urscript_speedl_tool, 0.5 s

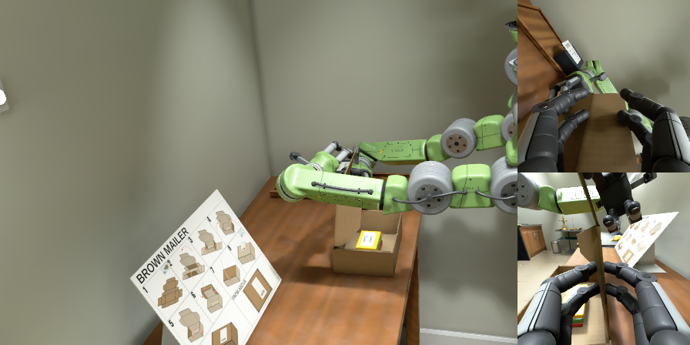R 170 714 1503, -39 9 -92, -92 -6 38, 3, tips 18 -14 144, 18 5 143, -18 7 144, -18 -12 143. L 151 600 1475, 51 17 84, 46 -88 -10, 45, tips 19 31 146, 18 -30 147, -18 -31 147, -18 29 146. Base. Camera 1638, -4 38 92, 99 12 0

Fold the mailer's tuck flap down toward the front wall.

speedl(in_tool([0.000, 0.000, 0.000, 0.00, 0.00, 0.00]), a=5) # right
rq_move(255) # right
set_thumb([0.000, 0.002, -0.001]) # right
set_index([0.000, 0.002, 0.003]) # right
set_middle([0.000, 0.000, 0.000]) # right
set_ring([0.000, -0.002, 0.002]) # right
speedl(in_tool([-0.043, 0.022, 0.015, 0.09, -0.08, 0.50]), a=5) # left
rq_move(164) # left
set_thumb([0.000, 0.000, 0.000]) # left
set_index([0.000, 0.000, 0.000]) # left
set_middle([0.000, 0.000, 0.000]) # left
set_ring([0.000, 0.002, -0.001]) # left
set_base([0.000, 0.000, 0.000])
